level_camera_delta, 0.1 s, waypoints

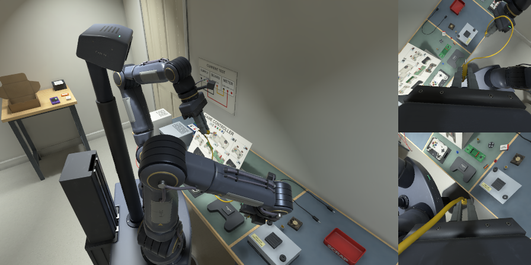R 155 666 495, -16 88 44, 96 25 -16, 11. L 8 447 689, 37 92 -16, -38 -1 -92, 11. Base. Camera 980, -1 56 83, 100 2 0

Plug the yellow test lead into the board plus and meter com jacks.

R517501501519470483489 L500474507499498500489 B500500500
